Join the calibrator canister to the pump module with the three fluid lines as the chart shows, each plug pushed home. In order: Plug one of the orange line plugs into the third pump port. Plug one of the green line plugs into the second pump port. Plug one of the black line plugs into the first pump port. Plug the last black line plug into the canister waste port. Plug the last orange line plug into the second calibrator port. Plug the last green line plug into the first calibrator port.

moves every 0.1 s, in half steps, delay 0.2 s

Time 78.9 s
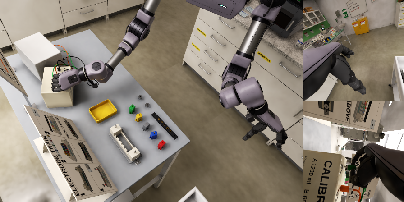C553 R410712418416545529458478412002t515533608i522555610m505545564r488543557l472540551e505677491 L623670339508596472405515526096t515512623i526395624m505394625r484394622l460398603e616674423

R503502504i499490494
R503492504t504509496l500500499
R502484501
R500478500t502508497i499492496
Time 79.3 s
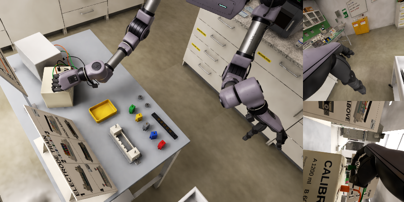C553 R410712418416546529458478412002t515533608i522555610m505545563r488543556l472540551e505678491 L623670339508596472405515526096t515512623i526395624m505394625r484394622l460398603e616674423

R500482500t502505498i500494497
Ri500495497l500500501
Rm500500501
Rr500500501
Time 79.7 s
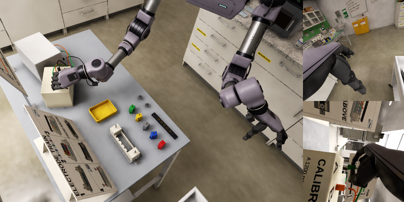C553 R410709418416546529458478412002t516533608i522555610m505545563r488543556l472540551e505678492 L623670339508596472405515526096t515512623i526395624m505394625r484394622l460398603e616674423

Rt501505498
R500502500504500502500
R501504498510500507500
R501510498512502508500
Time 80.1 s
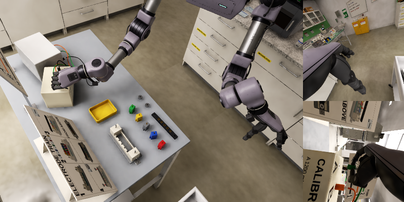C553 R410708418416546529458478412003t516532608i522555610m505545564r488543557l472540551e506678492 L623670339508596472405515526096t515512623i526395624m505394625r484394622l460398603e616674423

R501514498508502506500
R501516498505500503500
R500516500
R500514500
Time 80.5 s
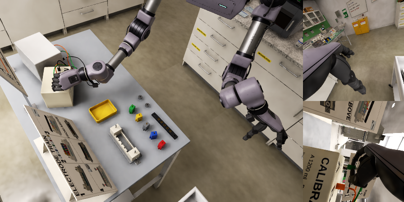C553 R411710418414540532458482411003t516532608i522555610m505545564r488543557l472540551e505677490 L623670339508596472405515526096t515512623i526395624m505394625r484394622l460398603e616674423

hold
Rt502506498i499494497
Rt502507498i499493497r500500499
Rt503508497i500492496m500500499
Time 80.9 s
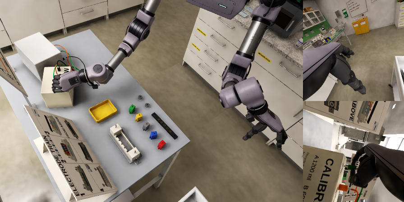C553 R410712418414539532459483411002t515532608i522555610m505545564r488543557l472540551e505677489 L623670339508596472405515526096t515512623i526395624m505394625r484394622l460398603e616674423

R502500501t503509497i499491495
R502490501t503510496i499490494l500500499
R502482501
R500478500t502507497i499493496
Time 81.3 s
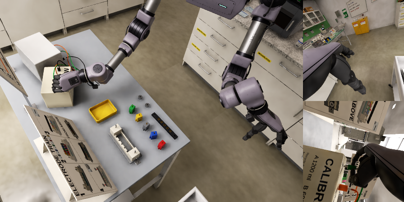C553 R410712418414539532459483411002t516533608i522555610m505545563r488543556l472540551e505677489 L623670339508596472405515526096t515512623i526395624m505394625r484394622l460398603e616674423

R500482500t502505498i500495497
Rl500500501
Rm500500501r500500501
hold
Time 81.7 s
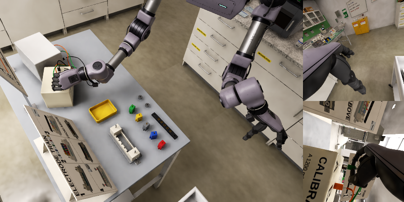C553 R411708418414539532459483411002t516532608i522555610m505545563r488543556l472540551e506678490 L623670339508596472405515526096t515512623i526395624m505394625r484394622l460398603e616674423

hold
R499502502500502504500
R499506502499502511500
R500512500498502513500
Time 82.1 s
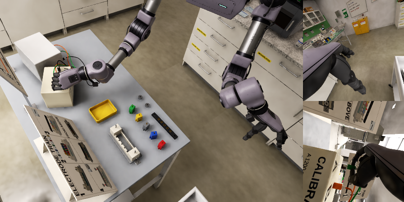C553 R411708418414539532459483411003t517532608i522555610m505545564r488543557l472540552e506678490 L623670339508596472405515526096t515512623i526395624m505394625r484394622l460398603e616674423

R500516500498500508500
R499518497
R500518500
R500514500
